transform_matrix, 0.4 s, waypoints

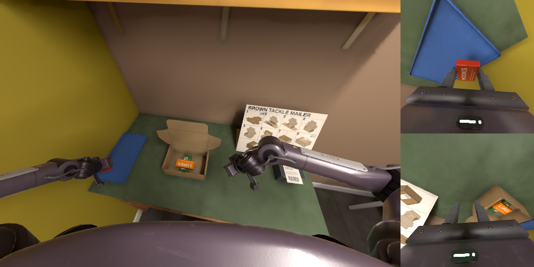R 408 -131 152, 36 15 -92, -54 84 -8, 36. L 424 537 69, 44 26 -86, -49 87 1, 49. Base. Head 2 52. Camera 130 6 759, 61 2 -79, 4 -100 0
right matrix: -0.760 -0.542 0.360 0.408 -0.526 0.837 0.149 -0.131 -0.382 -0.076 -0.921 0.152; gripper: 0.036
left matrix: -0.749 -0.494 0.441 0.424 -0.419 0.869 0.263 0.537 -0.513 0.013 -0.858 0.069; gripper: 0.049
base: 0.000 0.000 0.000
head: 0.036 0.906

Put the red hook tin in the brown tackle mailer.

right matrix: -0.760 -0.542 0.360 0.408 -0.526 0.837 0.150 -0.131 -0.382 -0.076 -0.921 0.152
left matrix: -0.844 -0.181 0.505 0.457 -0.145 0.983 0.110 0.382 -0.516 0.020 -0.856 0.108; gripper: 0.047
base: 0.000 0.000 -0.001
head: 0.037 0.906
